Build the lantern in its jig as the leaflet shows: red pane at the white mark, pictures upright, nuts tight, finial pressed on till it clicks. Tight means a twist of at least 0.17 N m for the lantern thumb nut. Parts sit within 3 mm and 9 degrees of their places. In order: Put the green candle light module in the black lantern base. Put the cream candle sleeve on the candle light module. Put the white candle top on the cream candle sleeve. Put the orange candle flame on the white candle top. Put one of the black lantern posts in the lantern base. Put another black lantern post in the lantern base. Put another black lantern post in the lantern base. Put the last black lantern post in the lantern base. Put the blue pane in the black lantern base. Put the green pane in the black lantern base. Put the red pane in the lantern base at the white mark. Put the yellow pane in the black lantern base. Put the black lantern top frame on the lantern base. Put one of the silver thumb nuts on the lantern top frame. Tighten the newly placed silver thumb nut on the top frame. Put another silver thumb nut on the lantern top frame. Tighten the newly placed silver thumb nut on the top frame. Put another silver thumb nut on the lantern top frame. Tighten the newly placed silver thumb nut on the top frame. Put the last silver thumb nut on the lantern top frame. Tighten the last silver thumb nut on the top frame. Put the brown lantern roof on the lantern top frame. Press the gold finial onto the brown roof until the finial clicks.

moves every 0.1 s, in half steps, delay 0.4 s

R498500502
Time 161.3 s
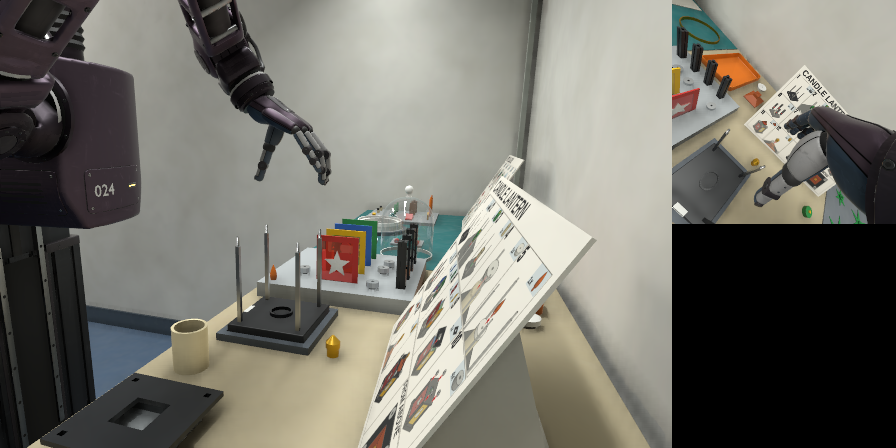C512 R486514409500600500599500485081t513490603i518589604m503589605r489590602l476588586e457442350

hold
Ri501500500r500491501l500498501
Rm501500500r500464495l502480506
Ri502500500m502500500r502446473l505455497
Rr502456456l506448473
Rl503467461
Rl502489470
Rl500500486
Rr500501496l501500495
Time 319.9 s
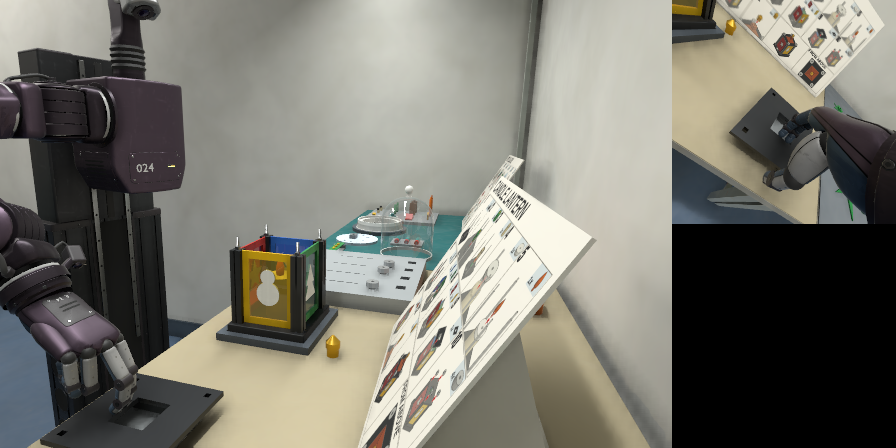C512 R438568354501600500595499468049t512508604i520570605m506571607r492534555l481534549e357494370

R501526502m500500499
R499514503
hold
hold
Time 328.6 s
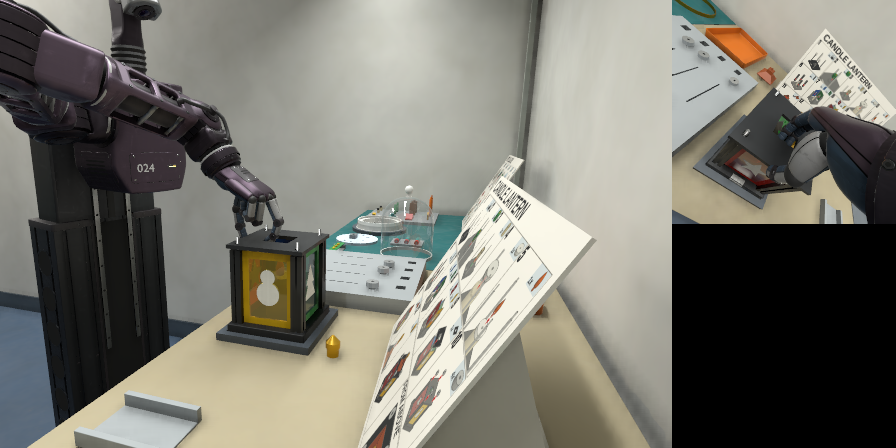C512 R470540421501600502595500468035t512516604i519563605m505564605r491536547l482535542e409477375

R499500498
R500500500
R501500504
R501500504500502500500
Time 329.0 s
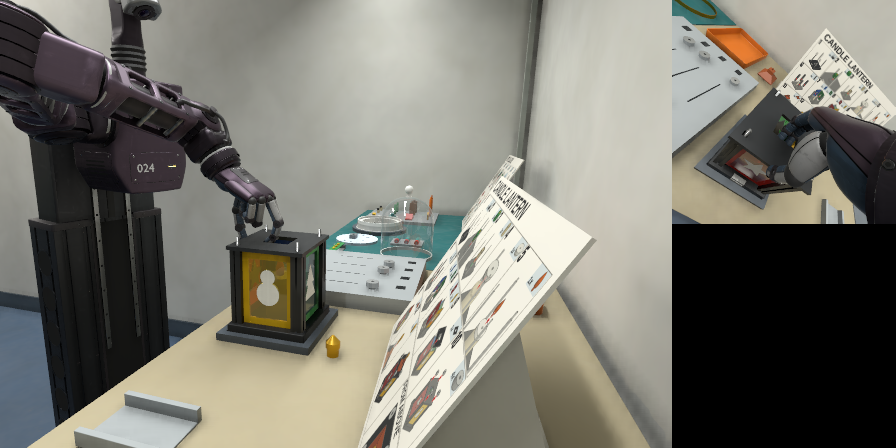C512 R470540421501600502595500469035t512516604i519563605m505564605r491536547l482535542e408477374

hold
hold
R499500503t502521495i500489498m500489497
Rt500506499i500497499m500497499
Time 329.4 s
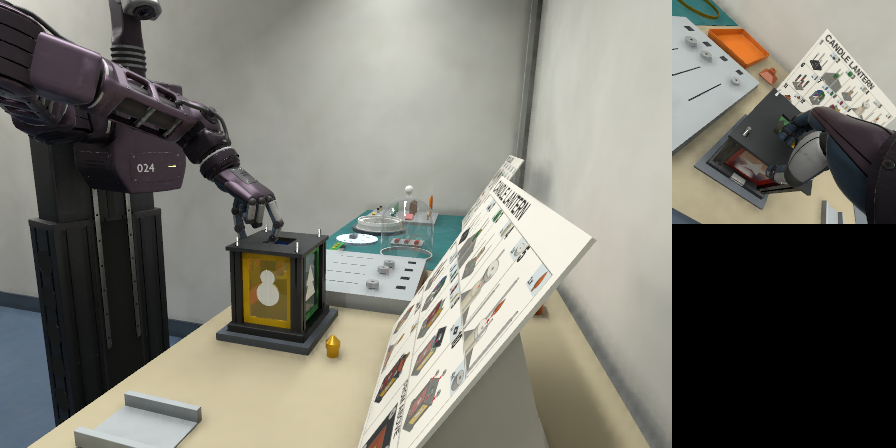C512 R470540421501600502595500470035t512516604i519563605m505564605r491536547l482535542e408477374

R499498503t500499500i500501500m500501500
Rt500497500i499503500m500503500
Rt500494500i499505500m500505500
Rt501492500i500508500m500508500r500500501l500500502
Rt501495500i501504500m500504500r500498505l501498503
Rt501499500m500501500r500499504l501498505
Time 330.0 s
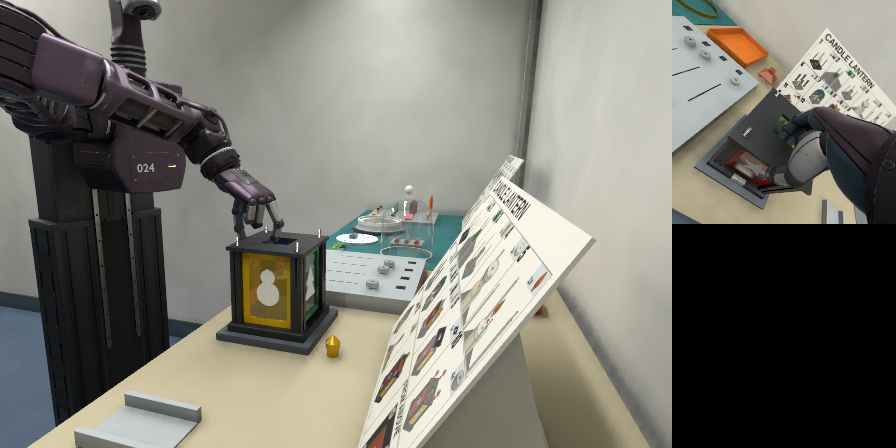C512 R470540421501600503595500469039t512514604i520565605m505565605r491536547l482535542e408477374

R499494503t500501500r500497504l500499503
R501472504i500499500r500499504l500500502
R504450514497498499500r500500504l500500501
R515444541497492499500l500500501
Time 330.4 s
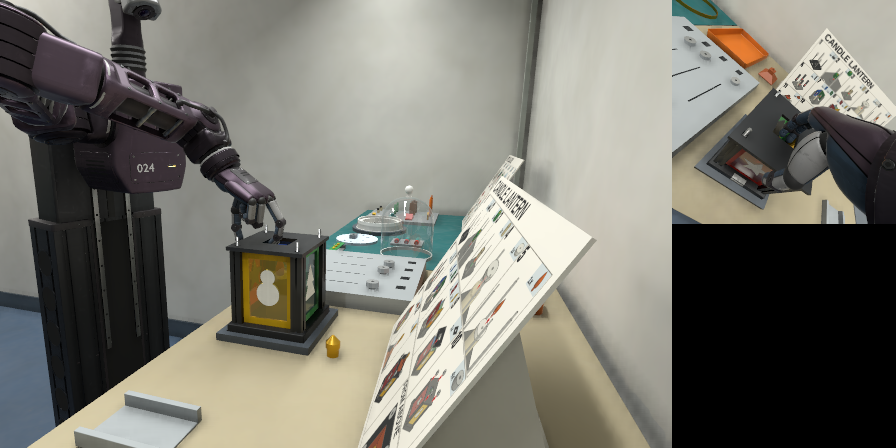C512 R470540421501600503595500469052t513507604i520571605m505571605r491535550l482534545e408477374

R524456570498486501500l500500501e550460536
R533490593498480501500l500500501e574478547
R536520603498478501500l501500501e588504555
R537540605500478500500l501500501e591522558
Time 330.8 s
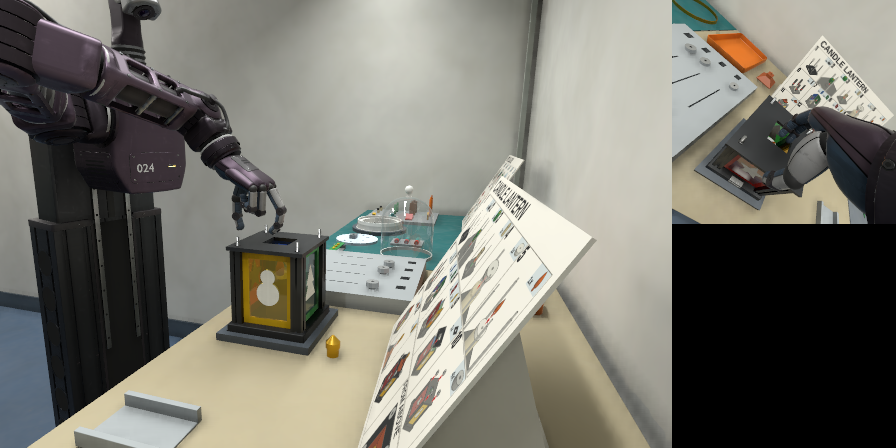C512 R471534422501600502595499470050t513508604i520570605m505570605r491534555l482533548e408474375

R536542603500478500500
R534542600500478500500l500500501
R534546600499478498500
R530562590499480498500e562548565
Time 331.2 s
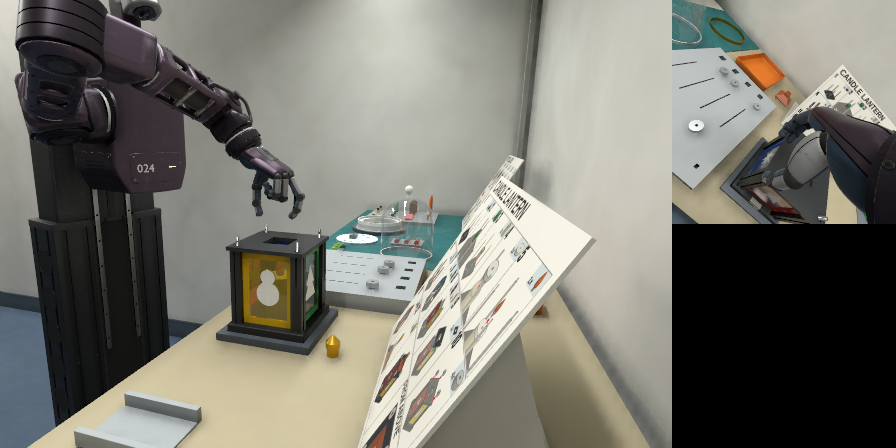C512 R477533440500600501599500483050t513508604i520570605m505570605r491534555l482533549e422470384

R525578575500484500500e550552558
R515582545500490500500
R507574522
R500550507
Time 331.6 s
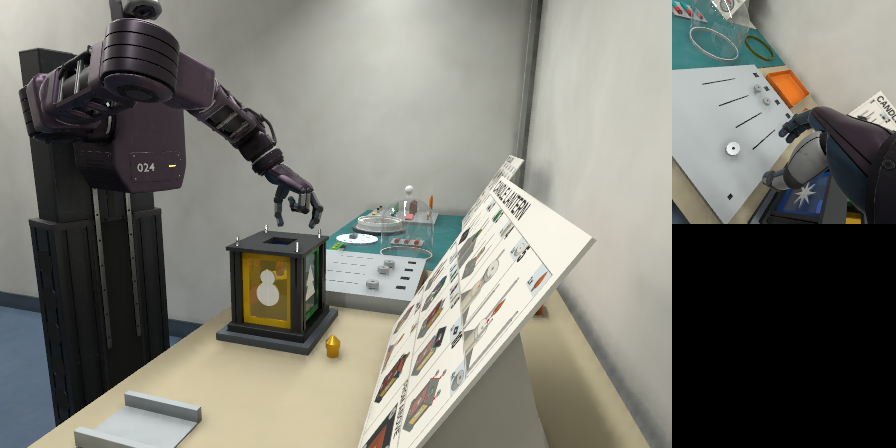C512 R484542460500600500600500498050t513508604i520570605m505570605r491534556l482533550e438476397

R498528501
hold
R500504500
hold
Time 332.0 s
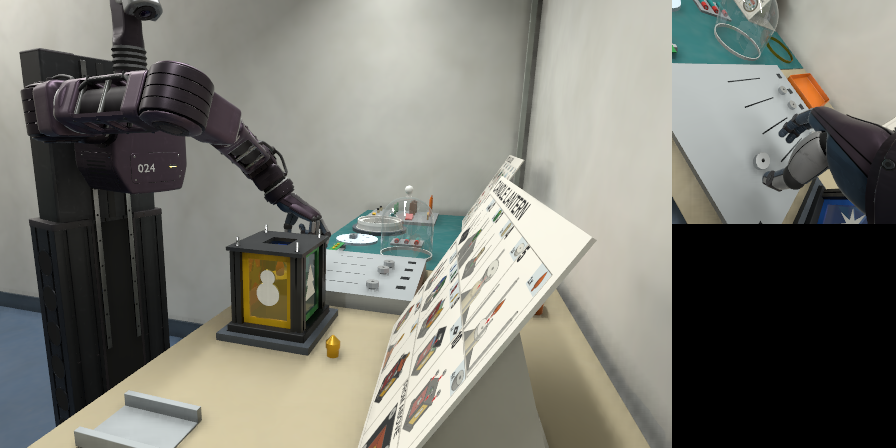C512 R487558468499600500600501504050t513508604i520570605m505570605r491534556l482533550e446487406

hold
hold
hold
hold
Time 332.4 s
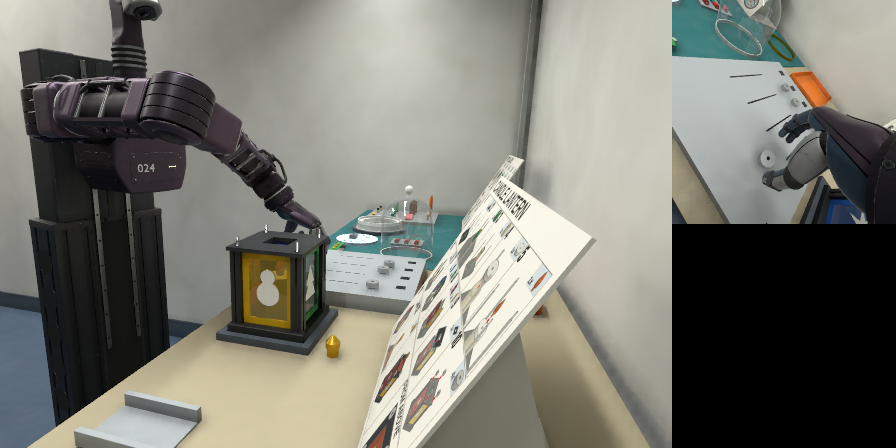C512 R487560468500600500600500504050t513508604i520570605m505570605r491534556l482533550e446490406

hold
R498500501
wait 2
R500502500t500502500i500498500m500499500
R498520501500498500500t500505500i500495500m500495500
R498538501t500505500i500495500
R497540502t500505500i500495500m500495500
R499526503t500504500i500496500m500496500
R499512503t500506500
Rt500502500i500499500
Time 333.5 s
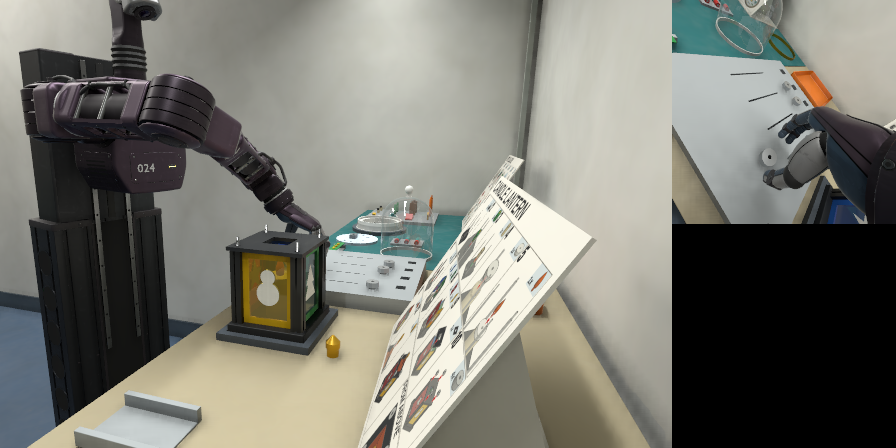C512 R487563468500600500600500505044t513511604i520567605m505568605r491534556l482533550e446492406

Rt501509499i499495500m500495499r500500499l500500499
Rt500499500i500500501m501500500r500499500l501500500
Ri500501500
Rt499503501i500495500m500496501
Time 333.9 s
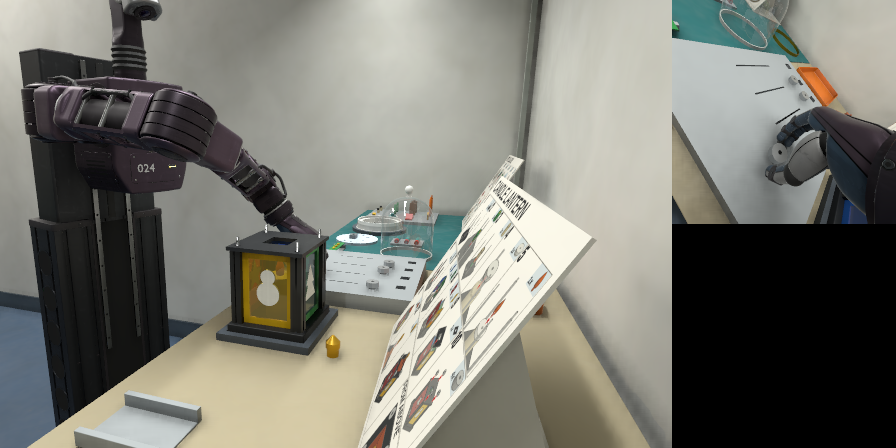C512 R487567468500600500600500505034t513516604i520563605m505563605r491534556l482533550e446496407

Rt500504500m500495500
Rt500505500m500495500
Rt500506500i500494500m500494500
Ri500494500
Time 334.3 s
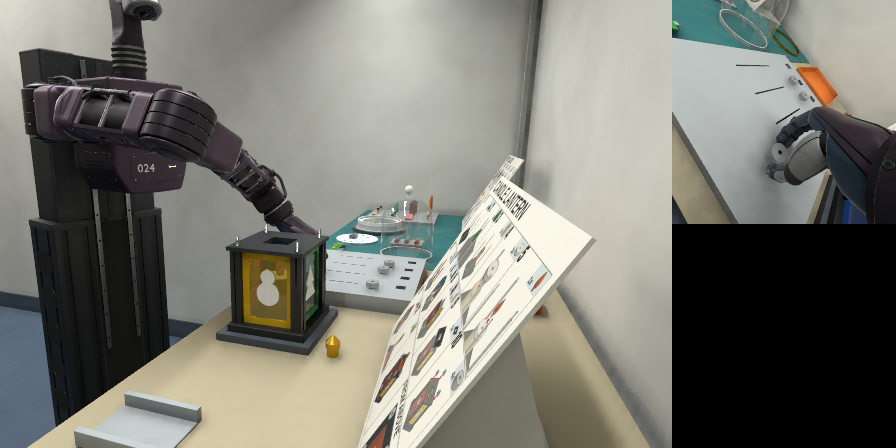C512 R487567468500600500600500505032t513517604i520562606m506562605r491533556l482533550e446496407

Rt500499500i500499500m500495500
R499488498500496500500t500505499i500497499m500498499
R500466493500492500500t501512497i499495498m500497498r500501498l500500499e495466489
R503448479499478498500t502517495i499493497m500496497r500500497l500500498
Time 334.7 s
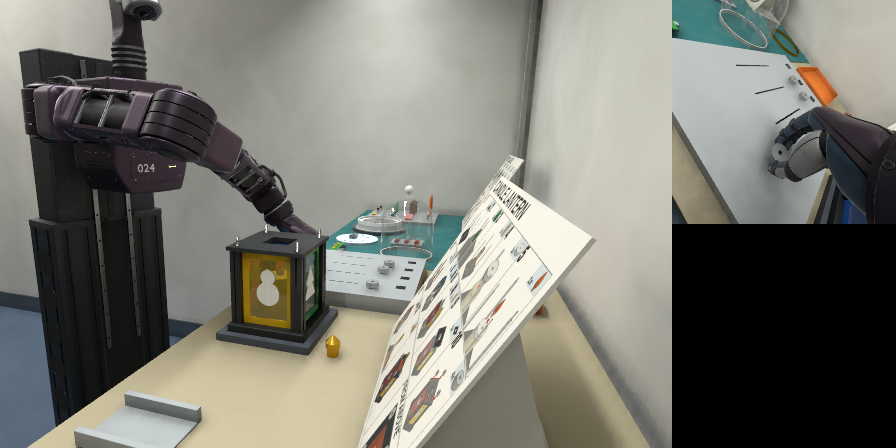C512 R487567468500600500600500505020t513522605i520555606m505555606r491533556l482533550e446496407

R509440463500462500500t501513496i499494498m500496498
R511440447500446500500i499493498m500495498r500500498l501500498e456416448
R512438437501436502500t501512496i499492498m499494498r500500498l501500498e452404455
R511440440501438502500t502514496i499491498m499493498r500500498e457396478
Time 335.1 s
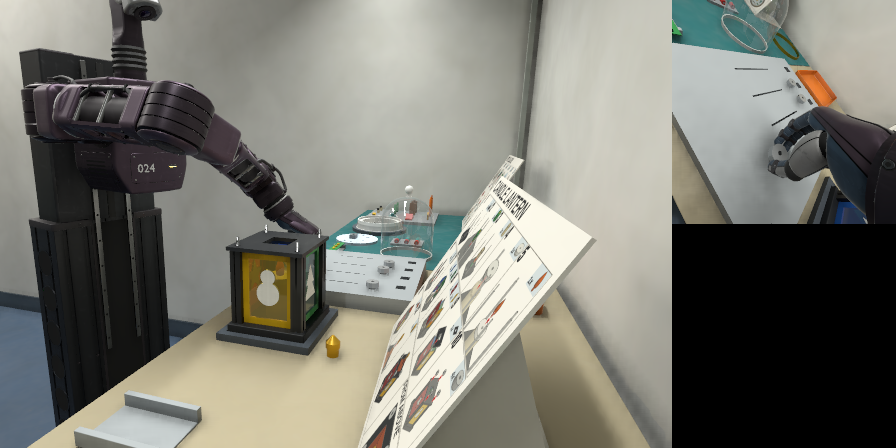C512 R487563467500600500600500509019t512523605i520554606m505554605r492534555l482533549e445494405

R513446451500448500500t502515496r500500498l500500498e468412495
R513456461499458498500r500500498l500500498e474452493
R514460462499462498500i498491497r500500498e471508466
R514456455500454500500e468562444
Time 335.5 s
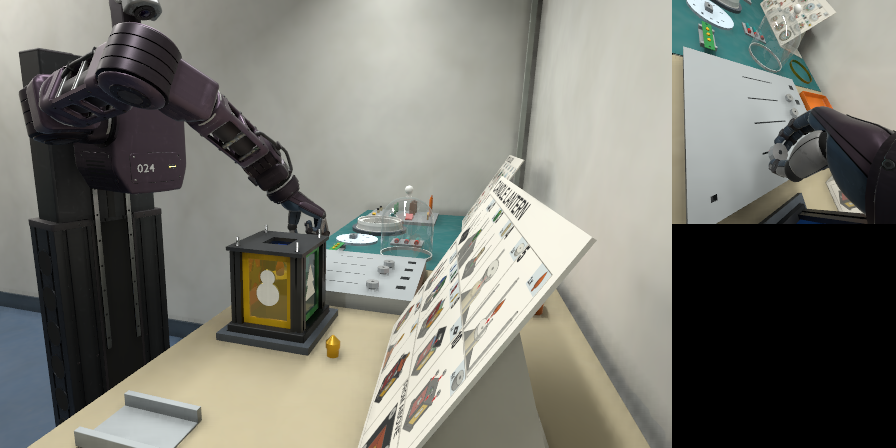C512 R489551456499600499589501545018t512524604i520554605m505554605r492533552l483533547e438478396

R512448445501444502500e472578447
R512440437501434502500t502516495r500501498l500501499e484566468
R512436437500430500500e503540493
R512440437500430500500e518518512
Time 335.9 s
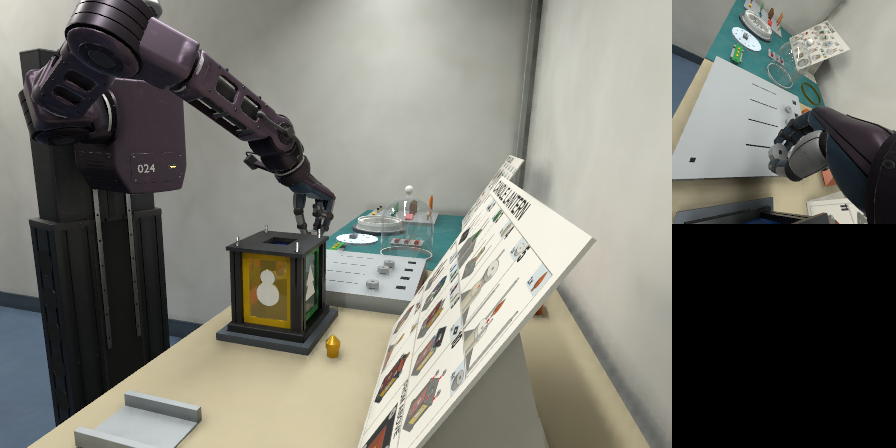C512 R492542447501600499572500569017t513524604i520554606m505554605r492533550l482533545e431468393

R513446439498432501500e534500530
R511482455498448501500
R506526477498470501500
R500544493497488499500
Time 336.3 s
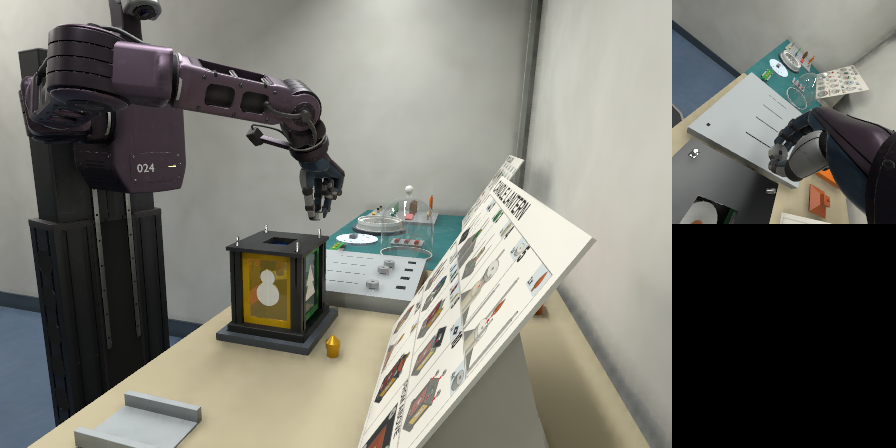C512 R494530434500600500535500594017t513524604i520554606m505554605r492534548l482534544e428480386

R498530501497496499500
R499512503
hold
hold
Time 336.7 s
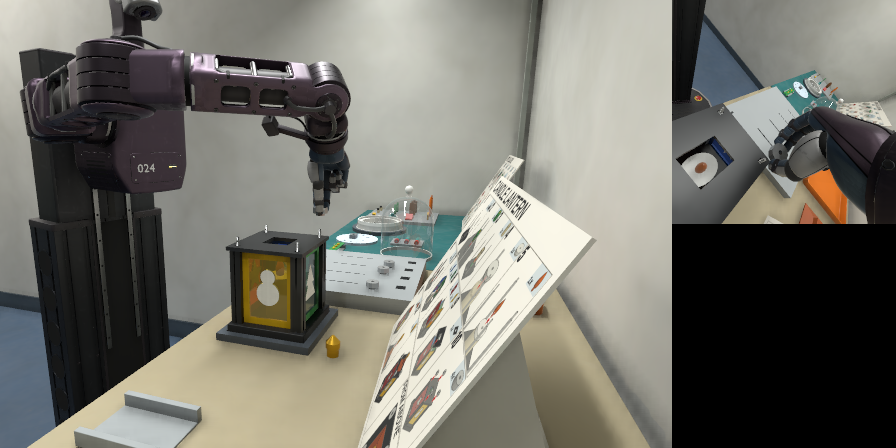C512 R496530426500600501506499600017t513524604i520554606m505554605r492534548l482534543e433483390

hold
hold
R498502504498500501500
R499506506
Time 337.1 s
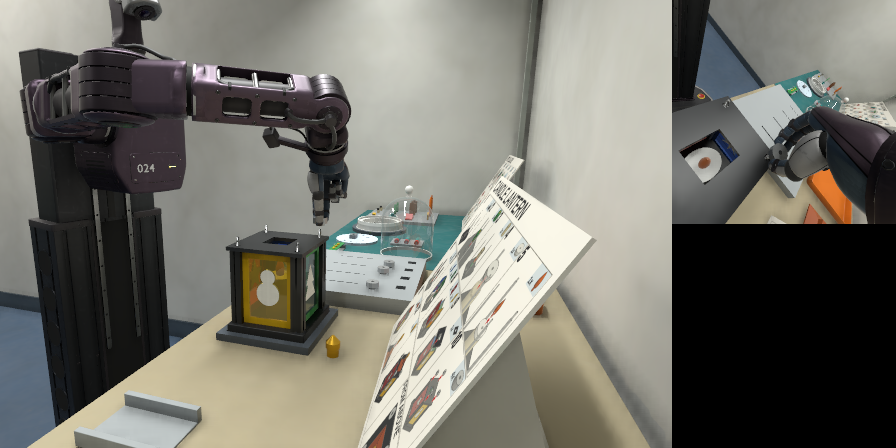C512 R496532426500600500505500600017t513524604i520554606m505554605r492534548l482534543e433486390

R499510506
R499510503
R498510501
R499512503
R499512503
R499510503
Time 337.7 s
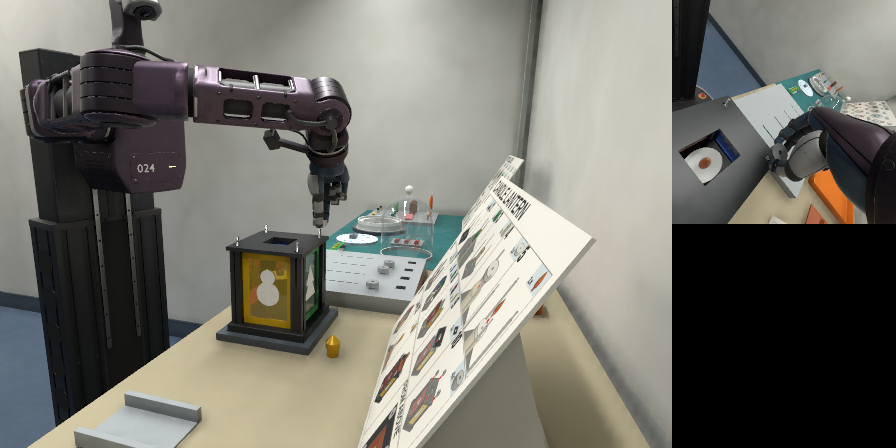C512 R496533426500600499505501600017t513524604i520554606m505554605r492534548l482534543e434486390

hold
R499502503
R499500503
hold
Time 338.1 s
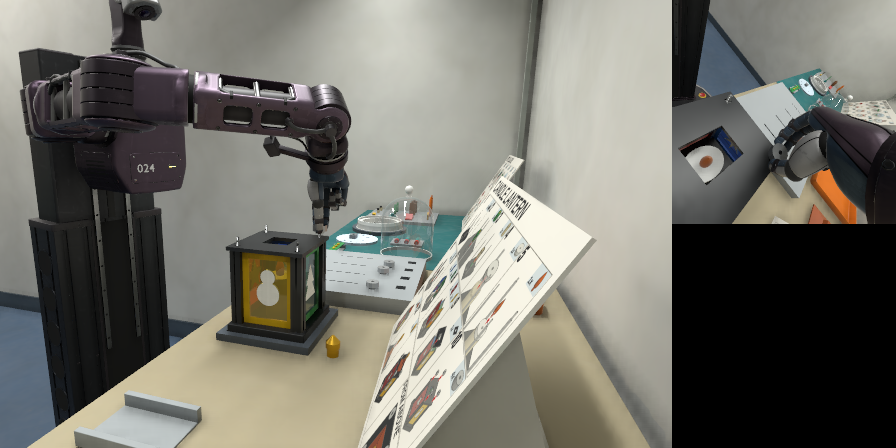C512 R496536426500600499505501600017t513524604i520554606m505554605r492534548l482534543e434487390

hold
R499500503497532499500e477486479
R499500503497574499500
R498500501499602498500e442452455
R498500501501610497500
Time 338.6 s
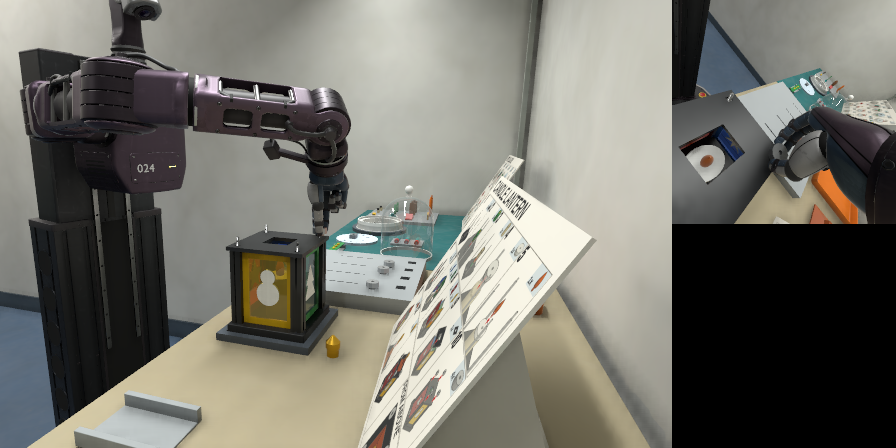C512 R496537426500600499505501600017t513524604i520554605m505554605r492534548l482534543e434488390

R499498503502596496500e465410494
R501500504502580496500
R501500504501568497500e507392548
R501500504500562500500
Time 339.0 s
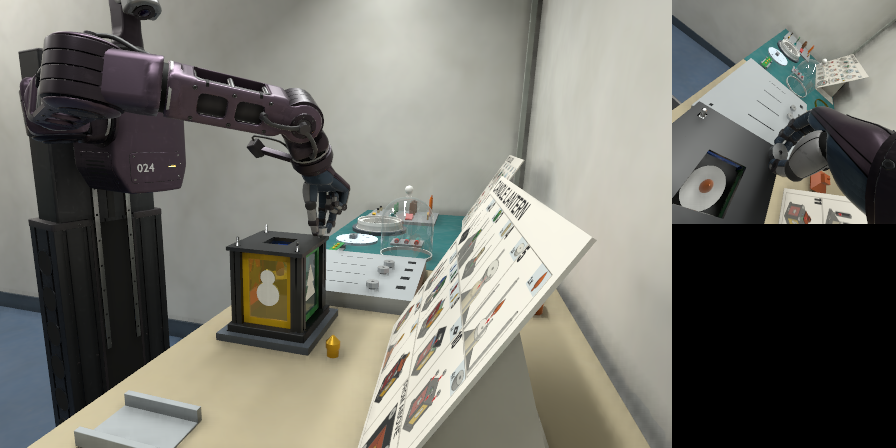C512 R496537426500600498553502585017t512524604i520554605m505554605r492534548l482534543e426483384

R499500503500558500500e519410573
R499500503501554502500e512458540
R499500503500552500500e503508498
R501500502500554500500e502534477
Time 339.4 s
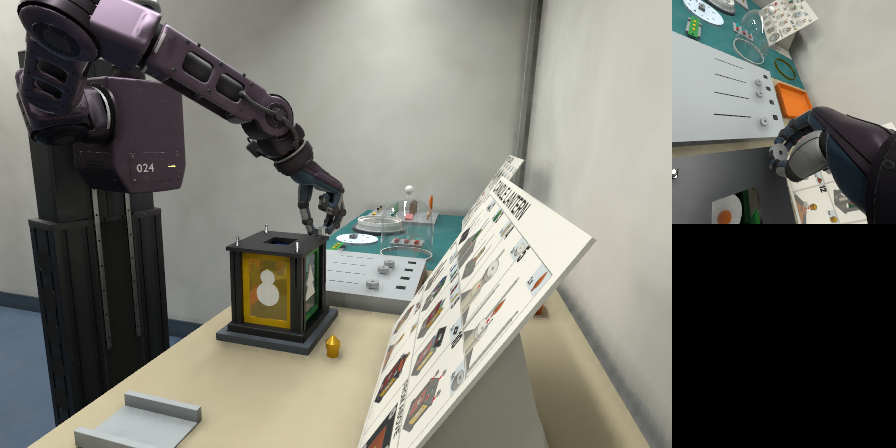C512 R496537426501600498589500545017t512524604i520554605m505554605r492534548l482534543e423464387

R500500500499568498500e511540483
R501498502499592498500
R501498502499608498500e546520534
R501500504501612497500
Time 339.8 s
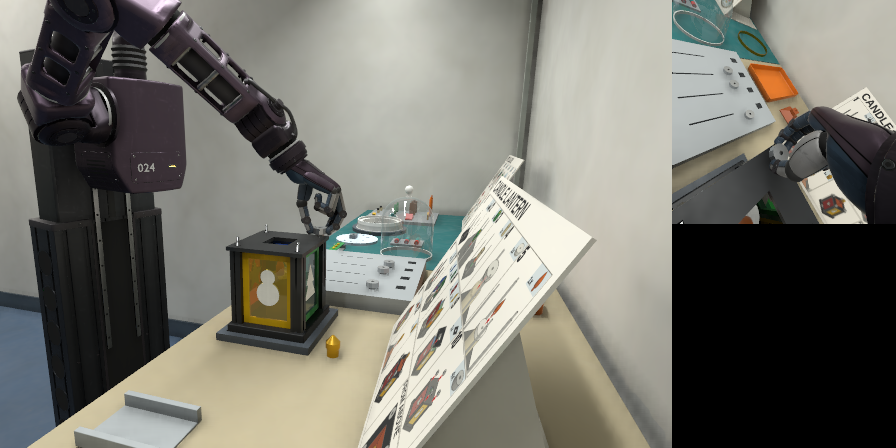C512 R496537426500600499599500510017t511524604i520554605m505554605r492534548l482534543e425454395

R499500503501614497500e557506568
R499500503500614500500e555484595
R499498503500614500500
R499498503497614499500m500493497r500501499l500501499e547496601
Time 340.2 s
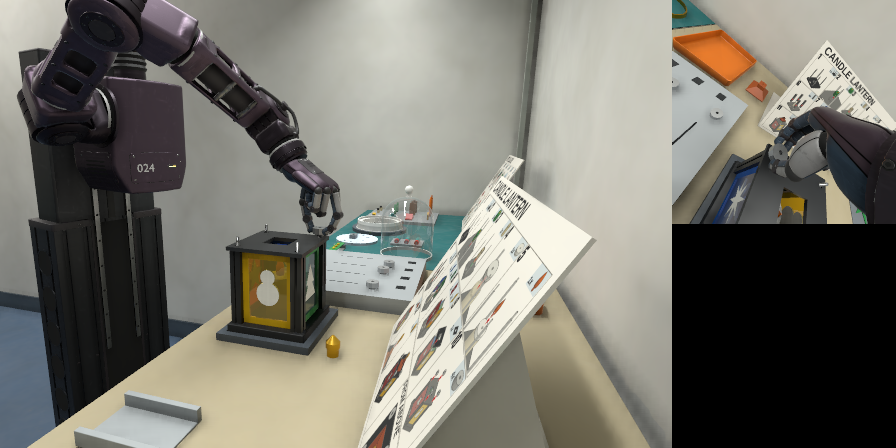C512 R496537426500600499586499449017t512524604i520554605m505554605r492534548l482534543e430460396

R499498503499586498500e533496583
R501498504499544498500
hold
Rt504515496r499501500
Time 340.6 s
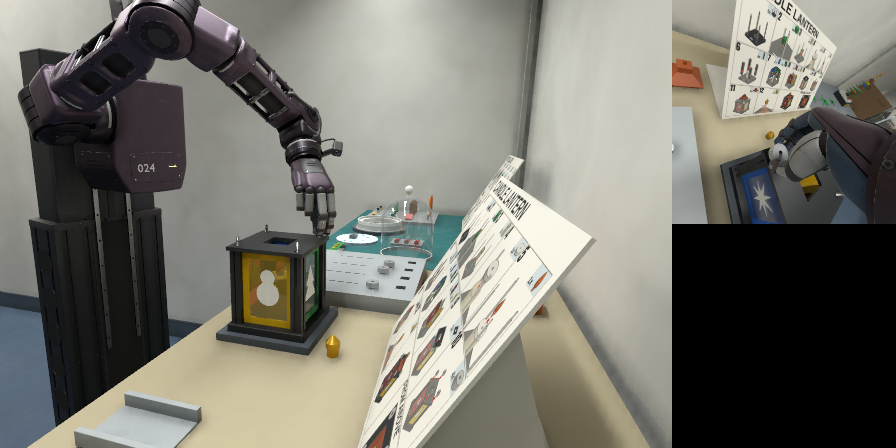C512 R496537426500600499525499403017t512524604i520554605m505554605r492534548l482534543e441459412

hold
Rt503511497i499493498m500495498r500501500
R498500501501494502500t500503499i500498499m500498499r501500500
R498500501501480502500t499499500i500501500m500501500r501499500e493498483
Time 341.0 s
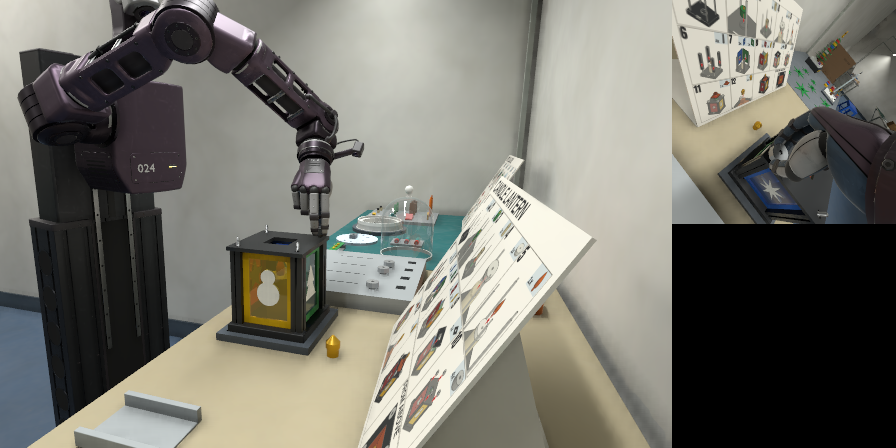C512 R496537426501600498496498400017t512524604i520554605m505554605r492535547l482535542e445459423

R498500501501444502500t499497500i500503500m500504500r500499500e481502445
R498500501500408500500t500496500i500504500m500504500
R498500501500390500500t500497500m500503500
R498498504500384500500e448504410
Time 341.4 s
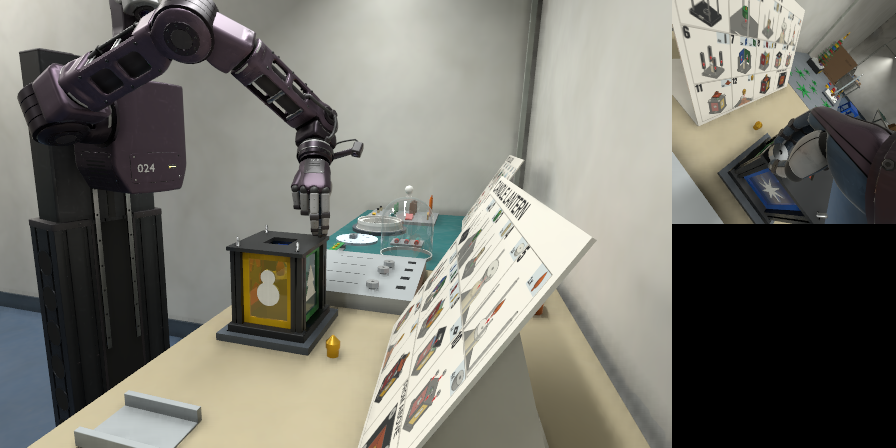C512 R496537426500600499499499400019t512523604i521554605m505554605r492536547l482535542e445459422

R498498504501384502500r500499502l500499501e440530394
R498500501501386502500i499501500r500499505l500498504
R499500498500386500500t501500500r500499504l500499503
R498500501500388500500l501499505e452508448
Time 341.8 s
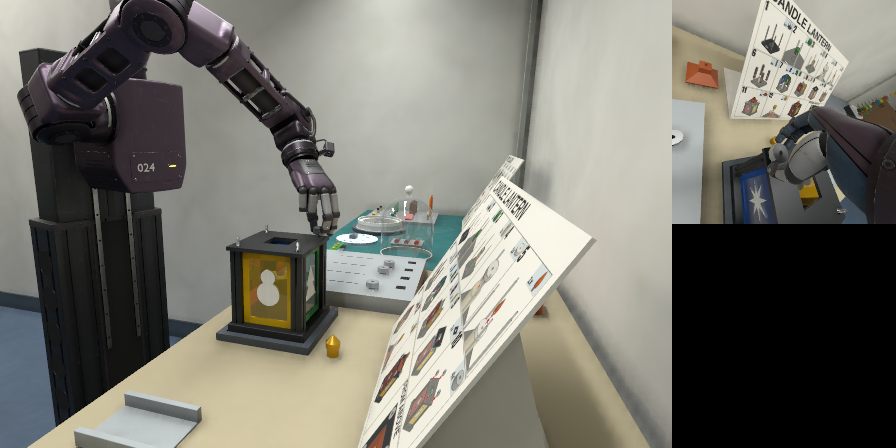C512 R496537426500600499557499418026t512519604i521558605m505558605r492535547l482535542e440457411

R498500501501402502500r500501503
R501498502501418502500l500499503
R503498501500428500500r500501503
R503498501500428500500l500500501
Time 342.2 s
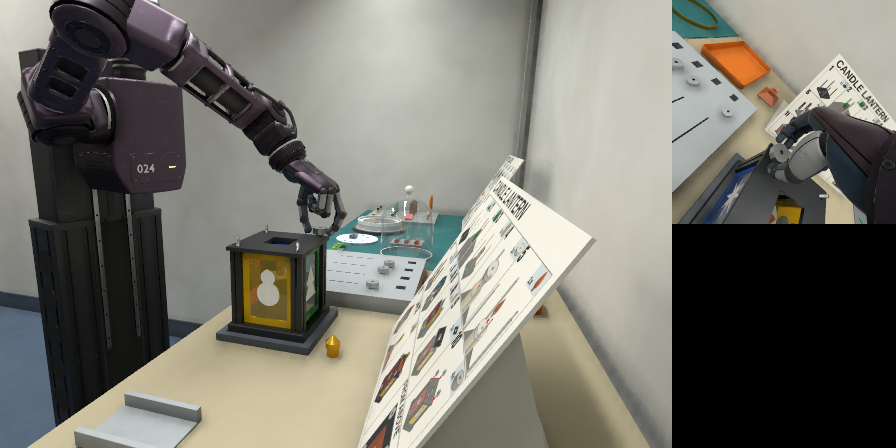C512 R496537426500600499599500483027t512519604i520559605m505559605r492534551l482533546e428462393

R501500502500426500500r500500501
R498500501500424500500r500499501
R498500501500414500500
R499500503501398502500
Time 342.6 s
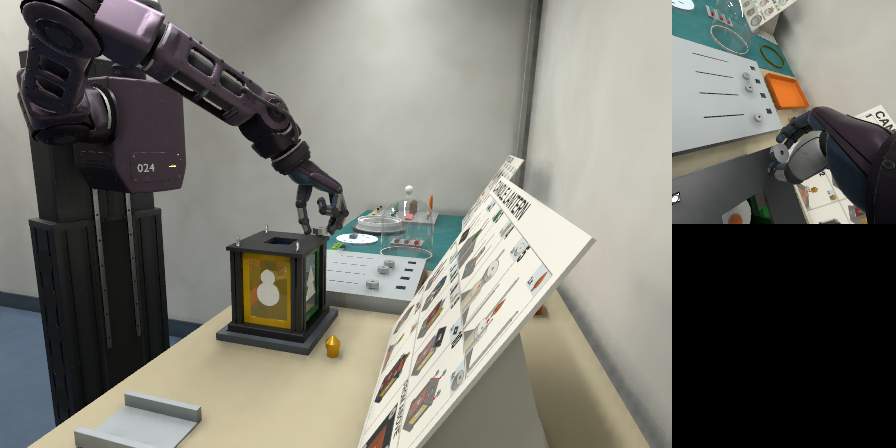C512 R496537426500600498592501540027t512519604i520559605m505559605r492535554l482532549e423463388

R501500504501386502500e561560542
R501500504500388500500e571524561
R499498506500422500500
R499498506498464501500
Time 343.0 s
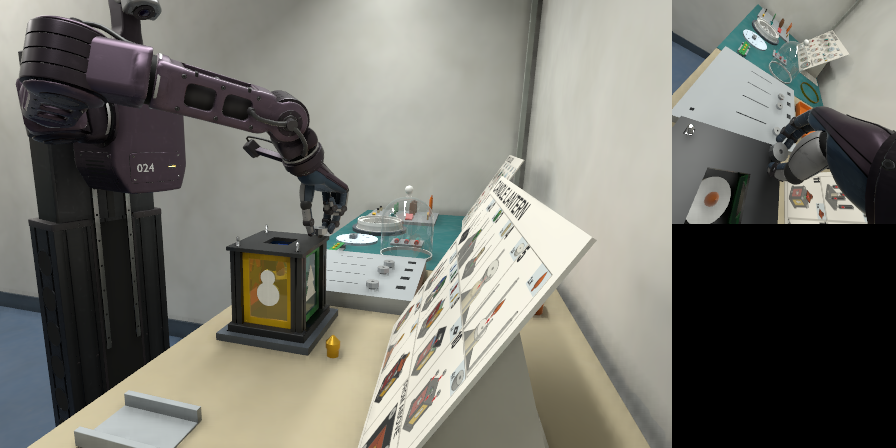C512 R496537426500600498557502582027t512519604i520559605m505559605r492534555l482533550e423480382

R498500501497490499500
hold
hold
Rt500505500i500495500m501495500
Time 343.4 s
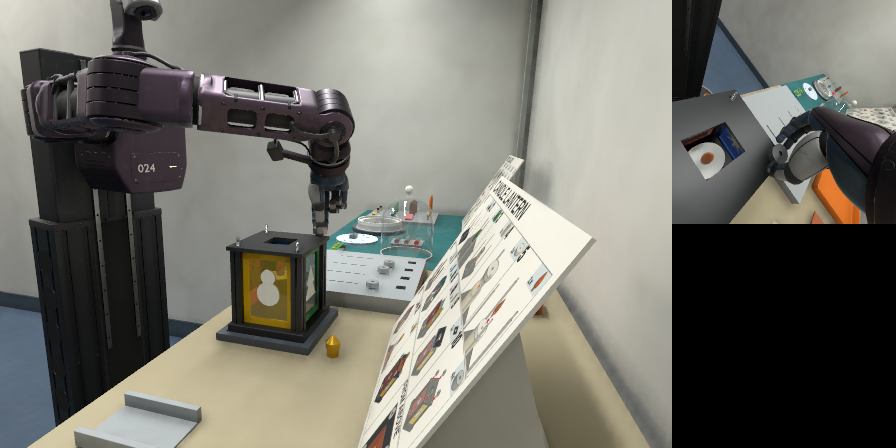C512 R496537426500600500496500600027t512519604i520559605m505559605r492534556l482533550e435487391

R501498502
Rt500505500i500495500m500495500
R501498502500508500500t500499500i500495500m500499500
R501500502500546500500t500504499i500498499m500497499e471484471
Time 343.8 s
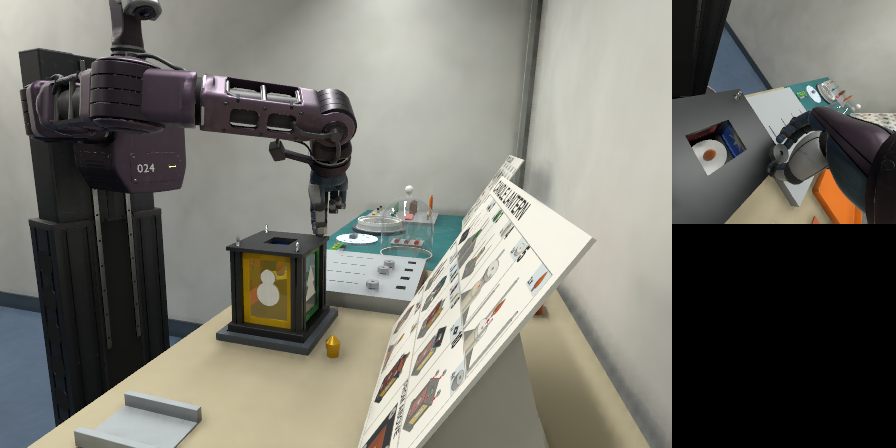C512 R496537426501600499494501600027t512519604i520559605m505559605r492534556l482533550e436488392

R500500500499586498500t501510497i499496498m500495497r500500498l500500499
R497500499499612498500t501515496i499494498m499493497l501500498e431448445
R498498501501614497500t502515496i499492498r500500497
R499498503501602497500l501500498e466410496
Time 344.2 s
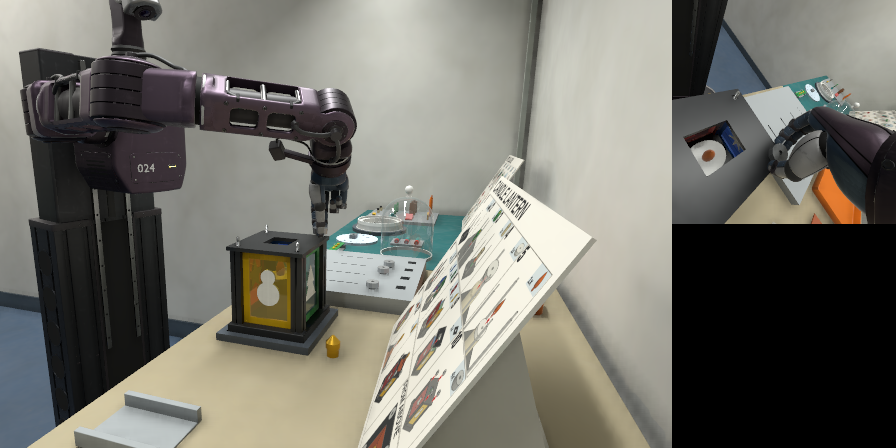C512 R496537426500600499499501600021t513522605i520555606m505555606r492534556l482533550e435487392

R499498506501588497500t502512496r500500498l500500498
R501498504501576497500t502513496r500500498l500500498e510376563
R501498504502562499500r500500498l500500498
R499498503502548499500e526400598
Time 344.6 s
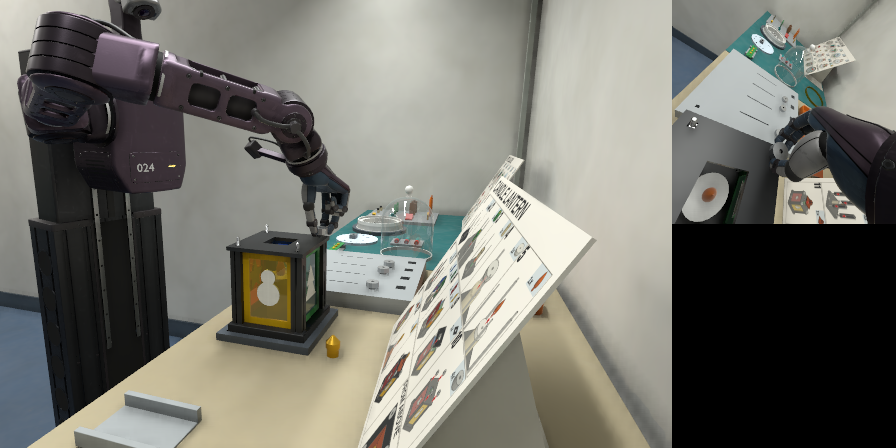C512 R496537425500600498566502575018t512524604i520555605m505554605r492534553l483533548e425478384

R497498502500540500500r499500498l500501498e518440572
R497498502500540500500
R499498503500540500500
R501498502502544499500r500501498l500501499
